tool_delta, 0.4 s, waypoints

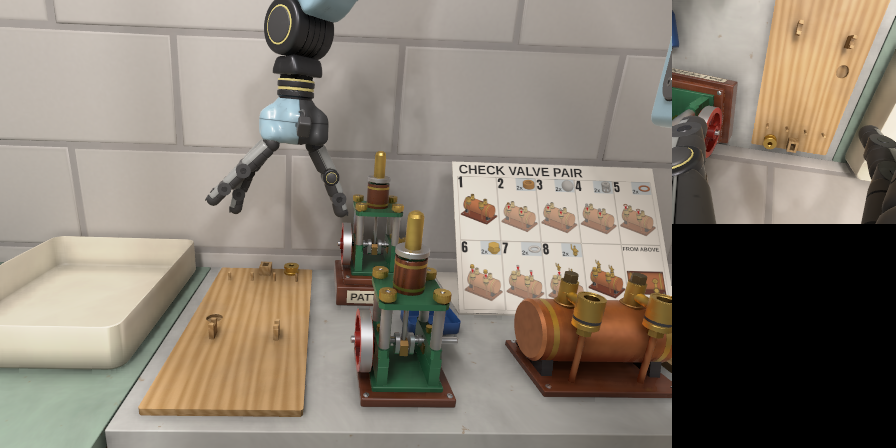R -74 176 685, -5 100 -1, -98 -5 -20, 152, tips 0 -93 176, 30 125 157, 0 90 178, -30 122 159. Base. Camera 376, 1 29 96, 100 -4 0

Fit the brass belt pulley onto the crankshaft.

R431527538500502442500t500500500i500500500m500500500r500503497 B500500500
